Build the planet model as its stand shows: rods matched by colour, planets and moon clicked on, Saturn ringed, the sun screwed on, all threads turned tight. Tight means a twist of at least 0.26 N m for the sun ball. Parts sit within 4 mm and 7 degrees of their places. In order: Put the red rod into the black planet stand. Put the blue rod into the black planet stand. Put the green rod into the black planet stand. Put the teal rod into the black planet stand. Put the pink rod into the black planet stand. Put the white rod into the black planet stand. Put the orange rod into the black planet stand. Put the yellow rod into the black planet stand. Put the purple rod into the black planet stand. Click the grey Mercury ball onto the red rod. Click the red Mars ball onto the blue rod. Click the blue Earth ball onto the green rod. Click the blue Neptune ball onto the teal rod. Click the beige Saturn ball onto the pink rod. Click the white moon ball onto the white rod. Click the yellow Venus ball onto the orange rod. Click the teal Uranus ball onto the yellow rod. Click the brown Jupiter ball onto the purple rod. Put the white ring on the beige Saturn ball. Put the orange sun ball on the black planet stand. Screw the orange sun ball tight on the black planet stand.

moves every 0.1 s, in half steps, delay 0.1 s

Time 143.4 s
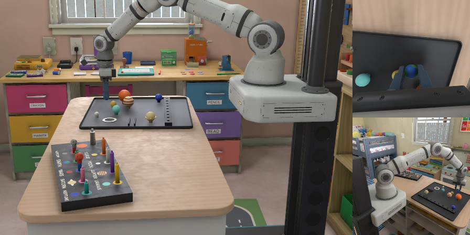C517 R426623727499600500479500598028e496512695

R501476394
R503482392
R503488392
R503490392
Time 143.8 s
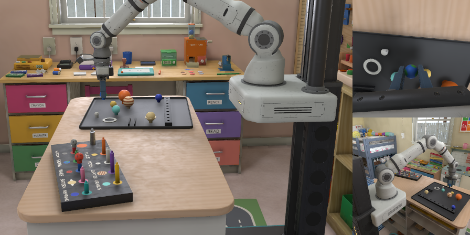C517 R426618704500600500479500598028e496503683

R502492390
R502492390
R503492392
R501492392
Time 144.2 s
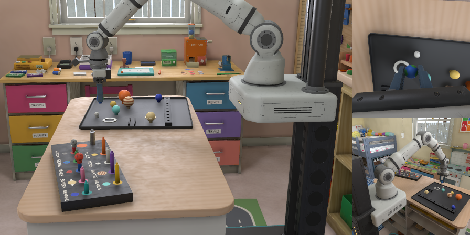C517 R426616681500600500479500598028e496498670

R500492390
R502492390
R505492391
R503492392
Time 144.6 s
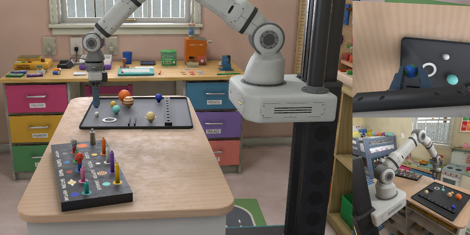C517 R426614657500600500479500598028e497496657

R500492390
R500492390
R503494392
R503492392
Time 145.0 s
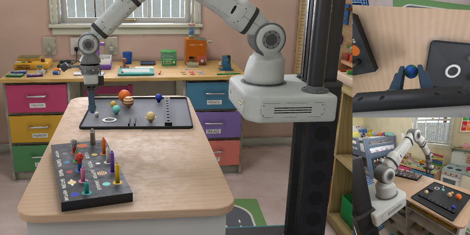C517 R426612634500600500479500598028e498496645

R502492390
R502492390
R503494392
R501492392
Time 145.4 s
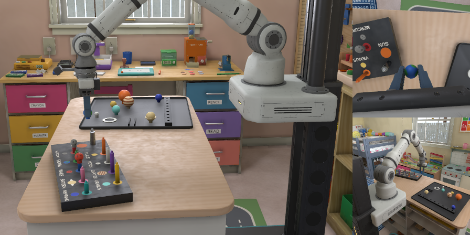C517 R427610608500600500479500598028e499499633

R502492390
R502494390
R502496390
R501502392
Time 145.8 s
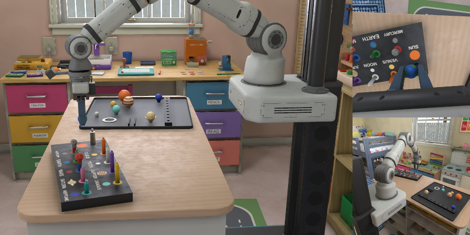C517 R427608587500600500479500598028e500505621

R502510396
R502518404
R502528427
R501534450
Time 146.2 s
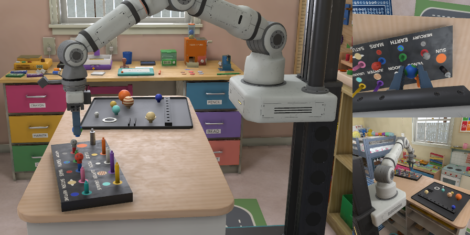C517 R427612566500600500479500598028e500516610

R500532475
R499524490
R499514498
hold
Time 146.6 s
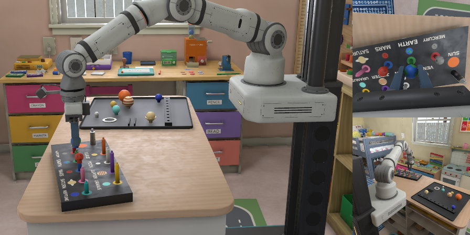C517 R427616564500600500479500598028e500521608

hold
R502504501
R501506502
R500508500
R500508500
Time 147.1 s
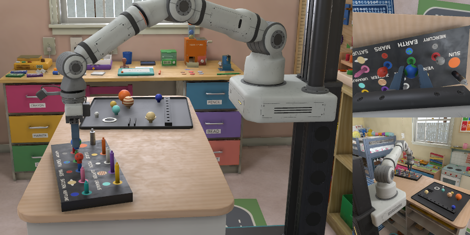C517 R427617564500600500479500598028e499521608

R500510500
R500514500
R500520500
R502528499
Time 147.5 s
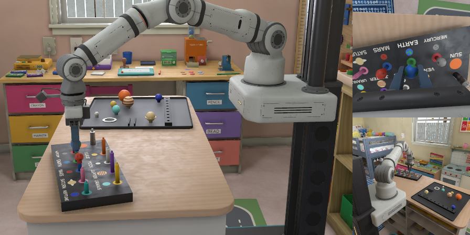C517 R427619564500600500479500598028e499523608

R502534499
R502542501
R502544501
R502544501
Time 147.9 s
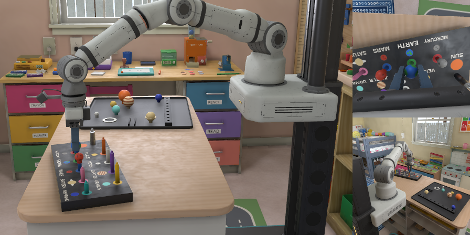C517 R427620564498600499479501598028e499524608

hold
hold
R505524503501500496514
R505506503
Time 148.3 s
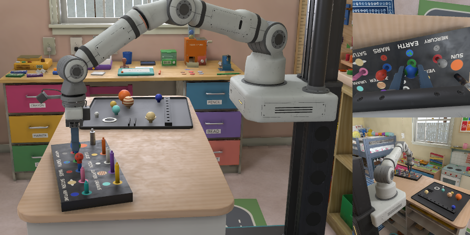C517 R427620564499600499479501598028e499523608

R502502501501500498500
hold
hold
R500498500
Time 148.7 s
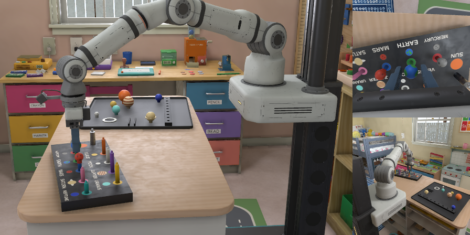C517 R427620564500600500479500598042e499523608

R500490500
R501478502
R502464508
R505454519
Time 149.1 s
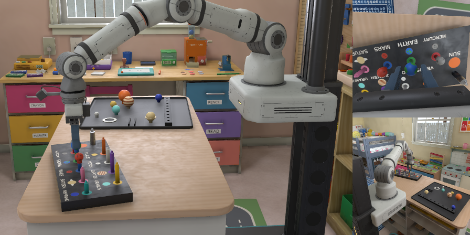C517 R427615565500600500479500598042e500520609

R514454544499500502500
R521466573499500504507
R527480594499500504500
R529492602499498504500
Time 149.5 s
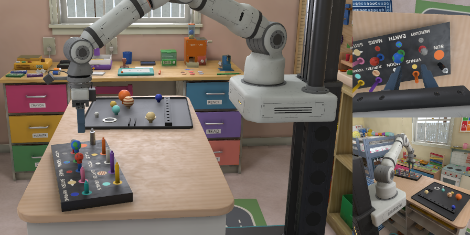C517 R431607578497600499479501598045e504503617

R532500605500498506500
R532504605500498506500
R532506605499498504500
R530510606501500504500
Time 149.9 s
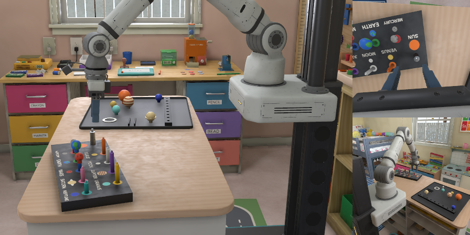C517 R438607601493600498478501597049e508490629

R530510606502500506500
R532508605500498506500
R532508605499498504500
R530510606499498504500
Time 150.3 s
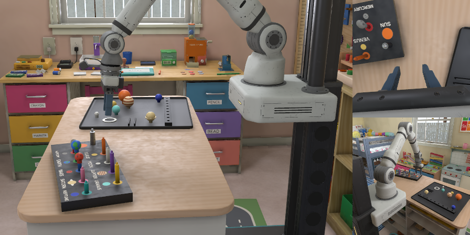C517 R445609623489599497477500597049e511482640

R529510604499498504500
R529508604499500504500
R530508606500500506500
R530510606500498506500
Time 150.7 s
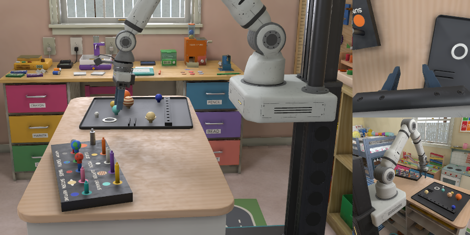C517 R451610646485599496476500597049e513477652

R532510605499498504500
R532510605499500504500
R530508606500500506500
R529508604500498506500
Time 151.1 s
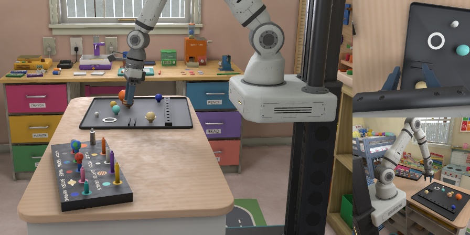C517 R458612668481598495475501597049e516475666

R532510605
R532510605499498504500
R530510606500498506500
R532510605500498506500
